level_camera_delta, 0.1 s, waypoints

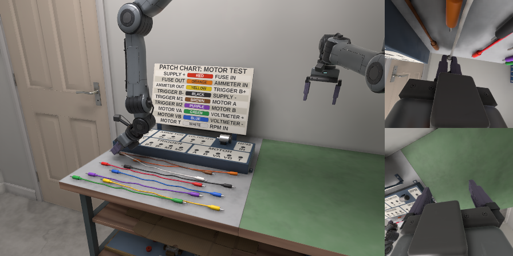R 510 232 978, -2 100 2, 86 2 -51, 94. L -317 452 956, -66 69 30, -41 0 -91, 11. Base. Camera 1353, 0 34 94, 100 -1 0

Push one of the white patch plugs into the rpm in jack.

R500500501500501499500 L610430490490455455489 B500500500
